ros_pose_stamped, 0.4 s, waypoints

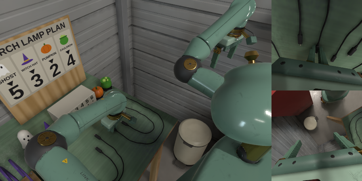R 405 -402 1113, 0 0 -100, 0 100 0, 110. L 545 88 864, 16 6 -99, -32 95 0, 11. Base. Camera 102 265 1551, 59 -41 -69, -58 -81 -2
right_pose: {position: {x: 0.4047, y: -0.4016, z: 1.1125}, orientation: {x: 0.000, y: -1.000, z: 0.000, w: 0.000}}
right_gripper: {position: 0.1100}
left_pose: {position: {x: 0.5454, y: 0.0876, z: 0.8635}, orientation: {x: -0.160, y: 0.984, z: 0.015, w: 0.081}}
left_gripper: {position: 0.0110}
base: {forward: 0.0000, left: 0.0000, turn_left: 0.000}

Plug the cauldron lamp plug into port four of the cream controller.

right_pose: {position: {x: 0.4053, y: -0.4018, z: 1.1131}, orientation: {x: 0.000, y: -1.000, z: 0.001, w: 0.000}}
left_pose: {position: {x: 0.5553, y: 0.0928, z: 0.8885}, orientation: {x: -0.163, y: 0.983, z: 0.016, w: 0.080}}
left_gripper: {position: 0.0000}
base: {forward: 0.0002, left: -0.0004, turn_left: -0.001}
